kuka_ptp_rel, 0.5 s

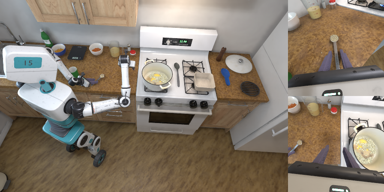R joints 75 47 -35 88 -113 103 10, 596 -328 1145, 47 14 -87, 28 -96 0, 60. L joints 97 14 -120 123 -150 75 114, 469 -5 929, 72 -19 -67, -25 -97 0, 34. Torso joints 391. Base. Camera -267 -852 2216, 51 22 -83, 43 -90 2

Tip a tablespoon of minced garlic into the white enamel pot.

L: PTP_REL {A1 -0.07, A2 0.01, A3 -0.02, A4 0.03, A5 -0.13, A6 0.06, A7 0.06}
L: GRIP(0.5)
